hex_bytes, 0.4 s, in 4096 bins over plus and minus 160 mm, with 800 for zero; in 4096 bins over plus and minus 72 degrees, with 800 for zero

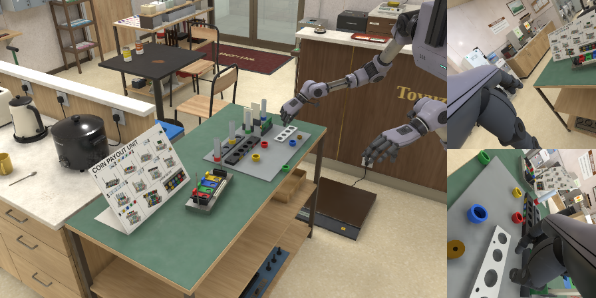R 312 1033 1880, -27 94 20, -75 -8 -65, 14, tips 15 26 124, 22 66 125, 5 43 74, -11 40 66, -27 38 60. L 504 749 1109, -33 94 -5, 90 33 26, 96, tips 15 12 123, 26 -105 124, 5 -106 125, -16 -106 122, -40 -102 103. Base. Camera 1116, -1 53 84, 100 3 0

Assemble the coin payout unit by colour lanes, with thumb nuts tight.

8AD7D99C57FD7FB808DBF800800800800800800800800800800800800800800800800800800800800800000800800800800800800800800800800800800800800800800800800
